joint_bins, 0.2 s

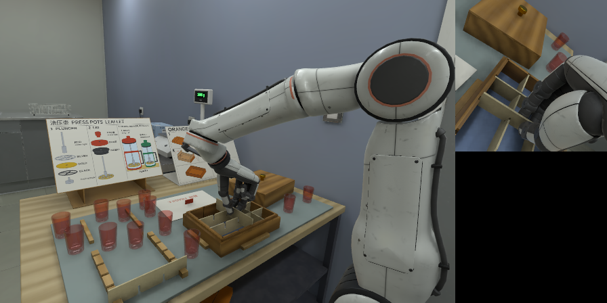R joints -7 -1 116 -67 91 85, 497 -95 926, 0 -4 -100, -3 -100 4, 0, tips 22 57 176, 34 76 177, 9 76 177, -14 60 80, -31 60 72. Torso joints 370. Base. Camera 4 405 1278, 71 -66 -23, -67 -74 6

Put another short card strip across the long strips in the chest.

128 129 130 129 124 132 0 128 128 128 128 128 128 128 128 128 128 128 128 128 128 128 128 128 128 128
